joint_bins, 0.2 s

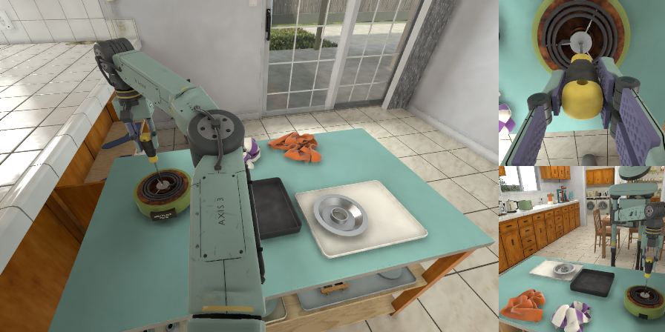R joints 23 105 -85 51 -81 103 -136, 880 42 255, 0 0 -100, 25 97 0, 31. Torso joints 608. Base. Head -22 40. Camera 234 -32 642, 71 -29 -64, -37 -93 0

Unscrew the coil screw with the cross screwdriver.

127 129 128 126 128 129 127 0 128 128 128 128 128 128
